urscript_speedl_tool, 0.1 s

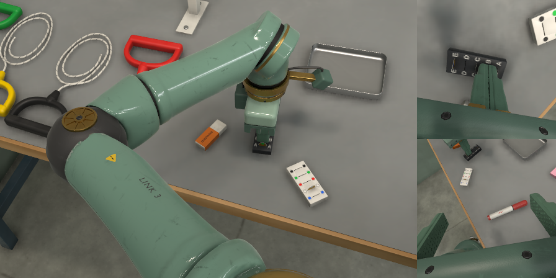R 364 535 382, -59 67 44, 65 8 76, 110. L 48 756 550, 0 100 0, -21 0 -98, 0. Camera 782, -5 81 58, 100 6 0

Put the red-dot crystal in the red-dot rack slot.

speedl(in_tool([0.000, 0.000, 0.000, 0.00, 0.00, 0.00]), a=5) # right
rq_move(0) # right
speedl(in_tool([-0.001, 0.004, -0.013, 0.00, 0.00, 0.00]), a=5) # left
rq_move(253) # left
